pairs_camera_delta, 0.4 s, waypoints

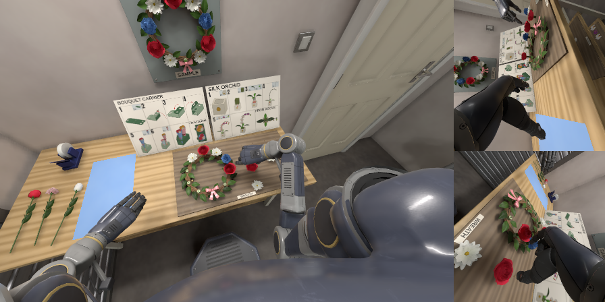R 89 50 684, -6 21 98, -99 10 -8, 47, tips 15 4 125, 15 90 126, 6 43 74, -10 40 66, -21 39 59. L -357 218 548, -40 -4 92, -75 59 -30, 96, tips 15 12 123, 21 -106 124, 4 -106 125, -13 -107 122, -28 -104 102. Base. Head -15 55. Camera 708, 0 -57 -82

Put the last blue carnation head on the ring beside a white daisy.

R: position x=+134 y=-78 z=+55 rotation rx=+12.9 ry=+4.5 rz=+7.2 grip=-1 thumb thumb_x=+0 thumb_y=+0 thumb_z=+0 index index_x=+0 index_y=+0 index_z=+0 middle middle_x=+0 middle_y=+0 middle_z=-1 ring ring_x=+0 ring_y=+1 ring_z=-1 little little_x=+1 little_y=+0 little_z=-1 | L: position x=+0 y=+0 z=+0 | base forward=+0 left=+0 turn_left=+0.0
